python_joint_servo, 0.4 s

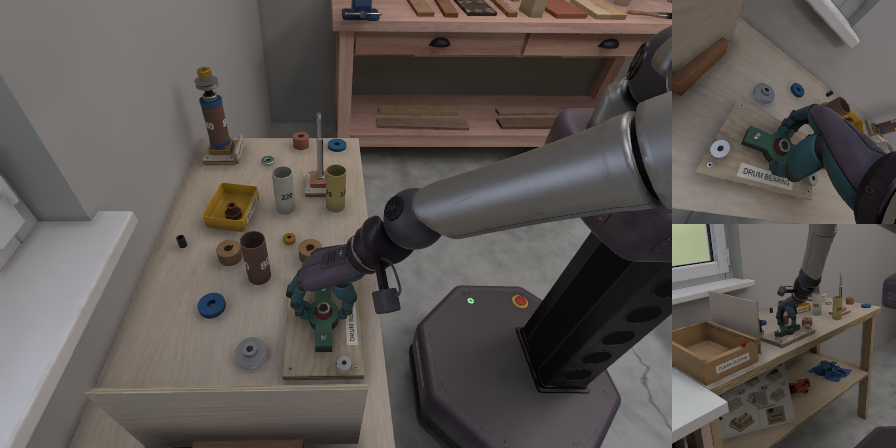R joints -64 71 -49 110 139 22 -78, 524 157 41, 0 1 -100, 99 -11 0, 45, tips 15 16 124, 24 76 125, 6 76 126, -10 43 56, -22 42 51. Torso joints 648. Base. Camera 506 493 572, 0 -71 -70, -100 -1 2
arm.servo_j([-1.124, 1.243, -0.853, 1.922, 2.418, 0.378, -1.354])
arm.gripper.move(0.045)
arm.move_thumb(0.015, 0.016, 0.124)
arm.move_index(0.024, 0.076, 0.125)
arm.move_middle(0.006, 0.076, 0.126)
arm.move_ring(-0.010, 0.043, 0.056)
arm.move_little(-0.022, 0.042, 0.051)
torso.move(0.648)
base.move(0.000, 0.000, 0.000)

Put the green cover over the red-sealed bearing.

arm.servo_j([-1.115, 1.146, -0.863, 1.961, 2.336, 0.353, -1.351])
arm.gripper.move(0.063)
arm.move_thumb(0.015, 0.008, 0.124)
arm.move_index(0.024, 0.086, 0.125)
arm.move_middle(0.006, 0.086, 0.126)
arm.move_ring(-0.010, 0.041, 0.059)
arm.move_little(-0.021, 0.040, 0.055)
